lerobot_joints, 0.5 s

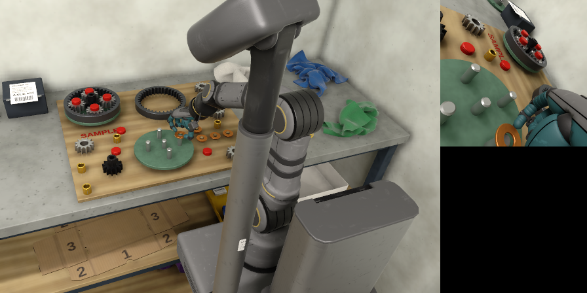R joints -6 -8 1 128 30 27 -45, 431 96 68, 2 1 -100, 88 48 2, 18, tips 14 18 91, 14 59 92, 5 38 53. Torso joints 447. Base. Camera -464 419 814, 69 -35 -63, -38 -92 10
{"j1.pos": -6.1, "j2.pos": -7.9, "j3.pos": 0.6, "j4.pos": 128.3, "j5.pos": 30.4, "j6.pos": 26.9, "j7.pos": -45.2, "grip.pos": 22, "thumb_x.pos": 13.9, "thumb_y.pos": 17.9, "thumb_z.pos": 90.9, "index_x.pos": 14.0, "index_y.pos": 58.8, "index_z.pos": 91.6, "middle_x.pos": 5.5, "middle_y.pos": 37.6, "middle_z.pos": 52.6, "t1.pos": 447.4, "forward.pos": 0.0, "left.pos": 0.0, "turn_left.pos": 0.0}

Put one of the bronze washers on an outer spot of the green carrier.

{"j1.pos": -6.3, "j2.pos": -7.6, "j3.pos": 0.5, "j4.pos": 128.8, "j5.pos": 31.0, "j6.pos": 26.1, "j7.pos": -45.9, "grip.pos": 3, "thumb_x.pos": 13.6, "thumb_y.pos": 22.3, "thumb_z.pos": 88.9, "index_x.pos": 15.0, "index_y.pos": 52.4, "index_z.pos": 89.0, "middle_x.pos": 5.5, "middle_y.pos": 37.6, "middle_z.pos": 52.5, "t1.pos": 447.4, "forward.pos": -0.1, "left.pos": 0.0, "turn_left.pos": 0.0}
